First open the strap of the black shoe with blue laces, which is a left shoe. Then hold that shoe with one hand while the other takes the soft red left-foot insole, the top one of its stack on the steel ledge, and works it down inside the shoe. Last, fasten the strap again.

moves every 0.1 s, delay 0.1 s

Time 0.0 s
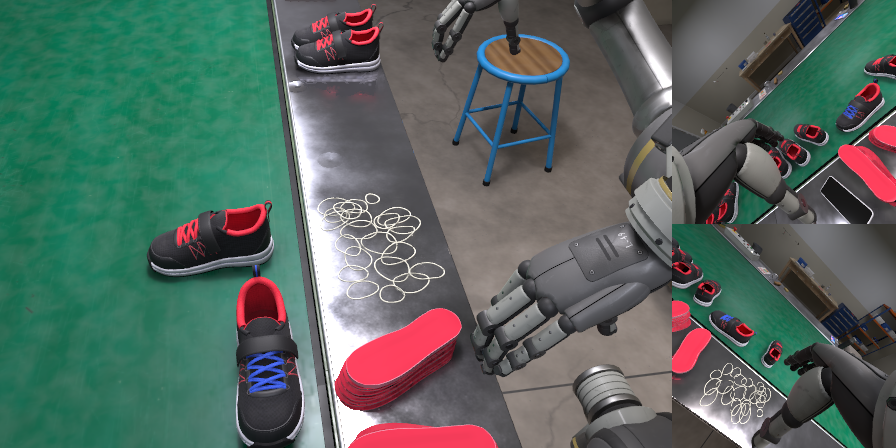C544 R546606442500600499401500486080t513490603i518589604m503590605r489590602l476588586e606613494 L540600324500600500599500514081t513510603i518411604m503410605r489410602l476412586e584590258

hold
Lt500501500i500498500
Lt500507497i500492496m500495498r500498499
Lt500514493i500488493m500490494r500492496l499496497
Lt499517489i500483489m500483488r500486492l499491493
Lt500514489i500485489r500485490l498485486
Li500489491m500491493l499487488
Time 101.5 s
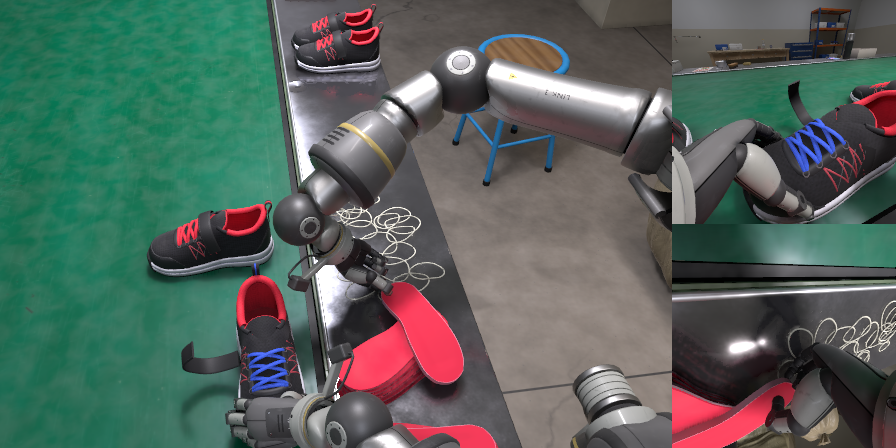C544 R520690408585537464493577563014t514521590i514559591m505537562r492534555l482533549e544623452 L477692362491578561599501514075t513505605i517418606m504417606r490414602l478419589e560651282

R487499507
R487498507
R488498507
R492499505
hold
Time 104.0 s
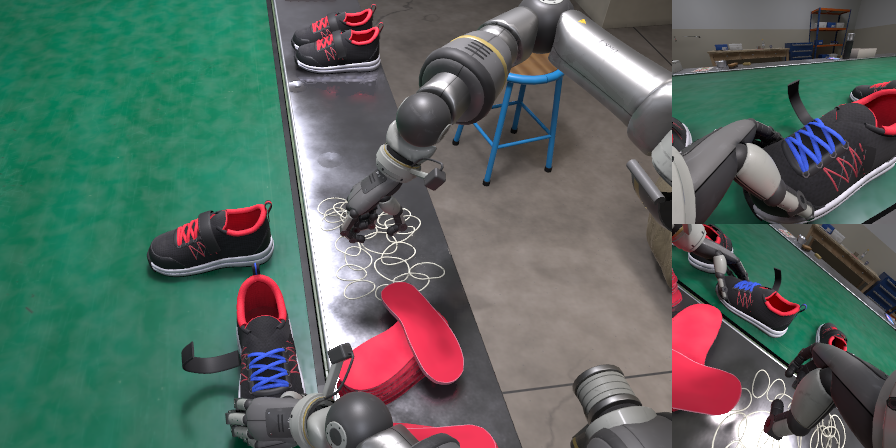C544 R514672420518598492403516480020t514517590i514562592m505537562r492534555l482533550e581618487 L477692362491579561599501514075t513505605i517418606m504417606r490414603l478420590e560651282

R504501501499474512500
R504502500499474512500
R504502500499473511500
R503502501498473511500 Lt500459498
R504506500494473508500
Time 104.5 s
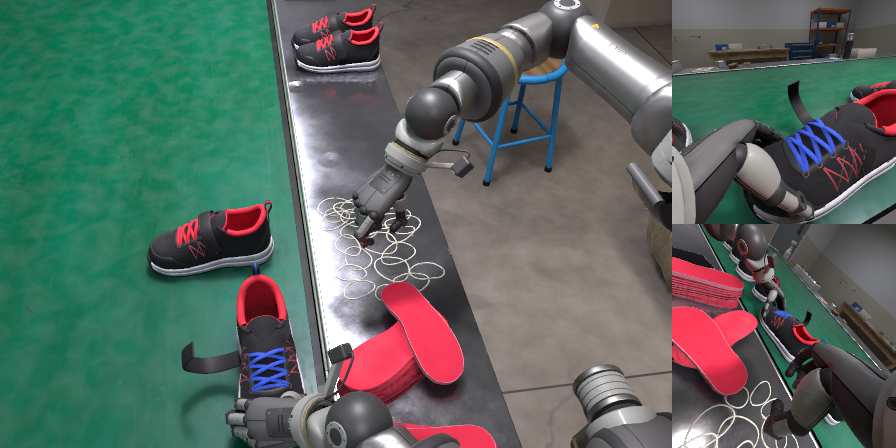C544 R516673420499600494425495434020t514517590i514562592m505537562r492534555l482533550e590623491 L477692362491579561599501514075t513505605i517418606m504417606r490414603l478420590e560651282

R505510499491473505500
R503514498489474504500
R503515497487474503500
R502515497487474503500
R502515496487473503500e476501491
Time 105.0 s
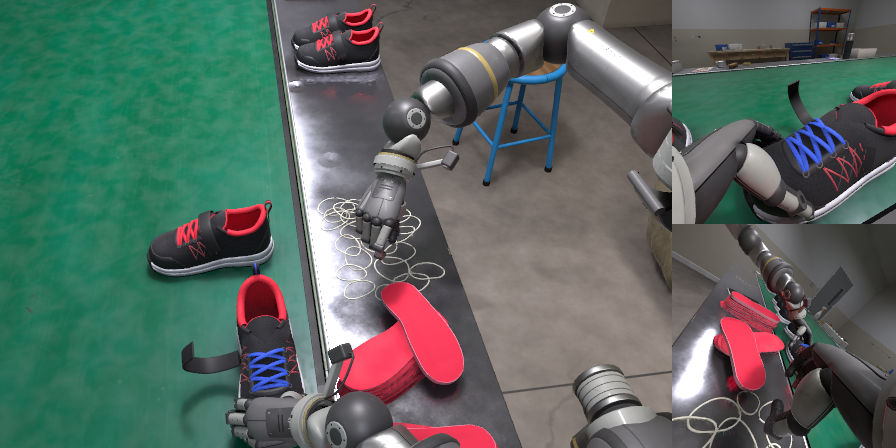C544 R518679419498596474466475410020t514517590i514562592m505537562r492534555l482533550e591626492 L477692362491579561599501514075t513505605i517418606m504417606r490414603l478420590e560651282

R502515496486473503500
R501514496486474503500
R502516496487474503500e471518484
R501515496488475503500e473525482
R501513496490479502500e478524483
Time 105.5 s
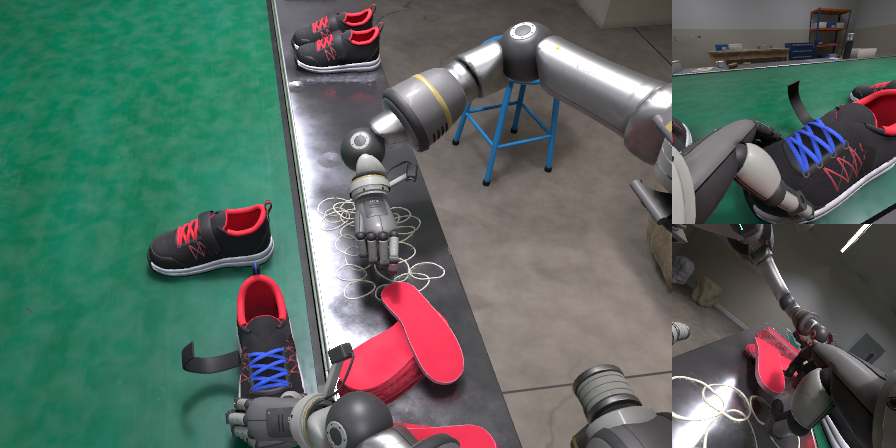C544 R520687416512587453514451414020t514517590i514562592m505537562r492534555l482533550e576630485 L477692362491579561599501514075t513505605i518418606m504417606r490414603l478420590e560651282

R501509497493485501500e484518487
R501505499496492500500
R500502500499498500500
R500500500
hold
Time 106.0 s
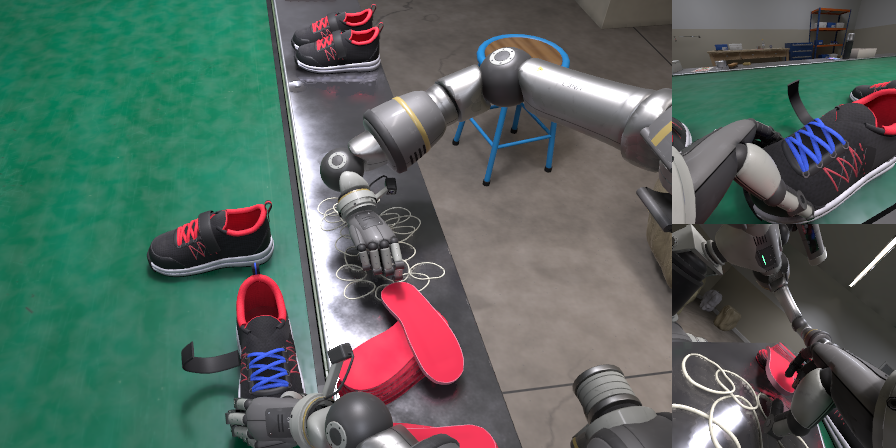C544 R520690415521583448530444423020t514517590i514562592m505537562r492534555l482533550e569638479 L477692362491578561599501514075t513505605i518418606m504417606r490414603l478420590e560651282

hold
hold
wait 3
R500500501 Lt501459498r500505501l499501500
hold
hold
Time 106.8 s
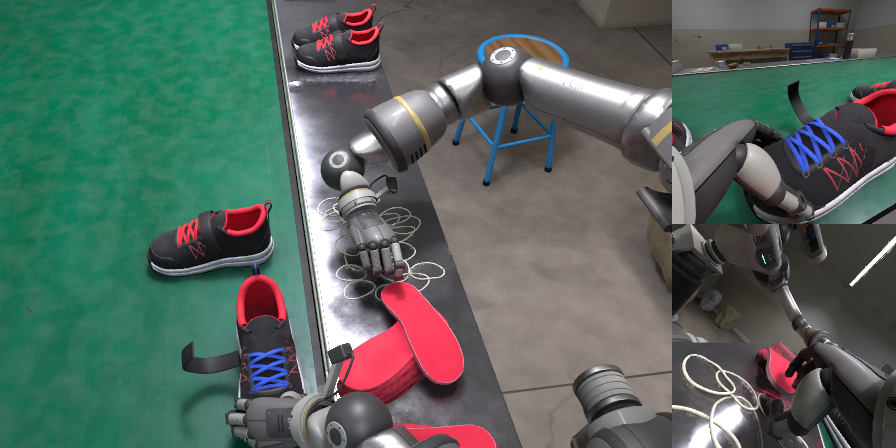C544 R520690415521583448529444423020t514517590i514562592m505537562r492534555l482533550e569638479 L477692362491579561599501514075t513505605i518418606m504417606r489414603l478420590e560651282

Ll499499500
hold
R498502498499499500500
R497504497497498499500 Ll500502501
R498505495497497498500e495510493
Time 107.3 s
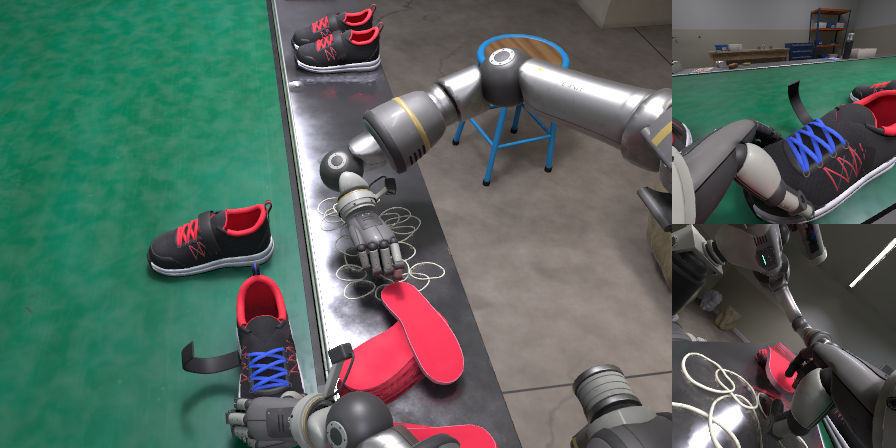C544 R520691414521582447530443424020t514517590i514562592m505537562r492534555l482533550e568638479 L478692362491579561599501514075t513505605i518418606m504417606r489414603l477419589e560651282

R500504492497498499500e496511494
R502503491e499507497
R503501490e500505499
R504501489e501504500
R504500490e501504501
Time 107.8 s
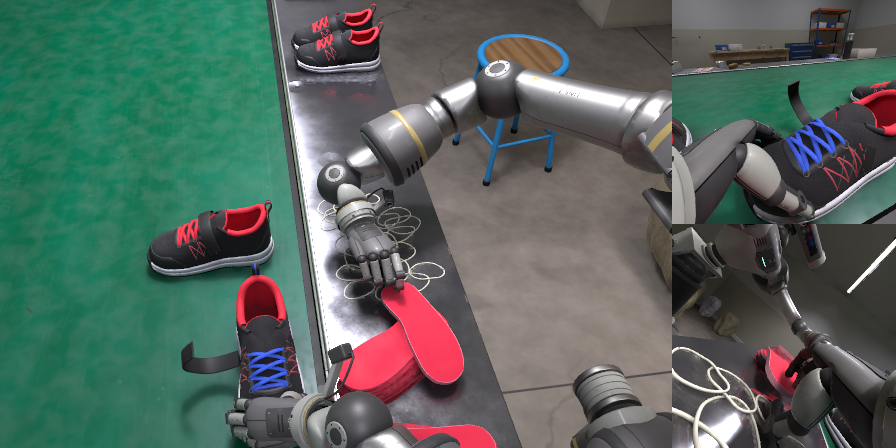C544 R521692410524580445531440426020t514517590i514562592m505537562r492534555l482533550e567643477 L477692362491579561599501514075t513505605i518418606m504417606r489414603l477420590e560651282

R503500492500499500500e501504500
R502500494e501504500
hold
hold
hold
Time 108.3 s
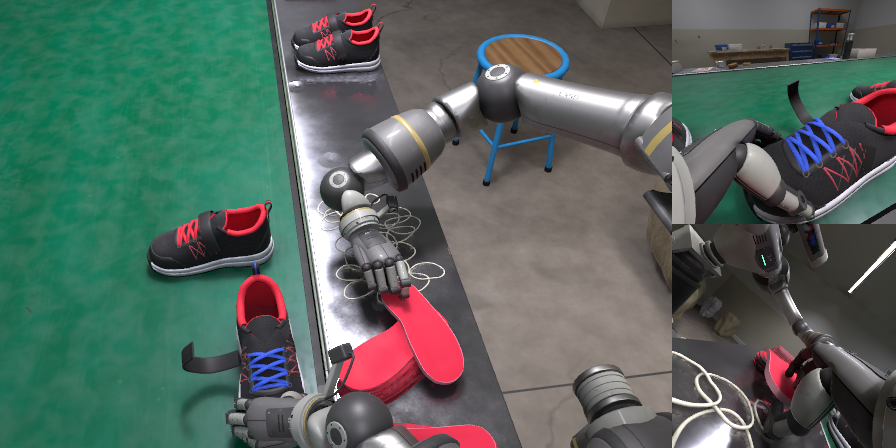C544 R522692406524580445532440427020t514517590i514562592m505537562r492534555l482533550e568645477 L478692362491579561599501514075t513505605i518418606m504417606r489414603l477420590e560651282

R500500500t500502500i500498500
R500500500501500500500t500505500i500495500
R500499500502500501500i500495500e503503501
R500498500502500501500i500495500e504504501
R500498500502500501500t500502500i500495500 Lt499458498l501501501
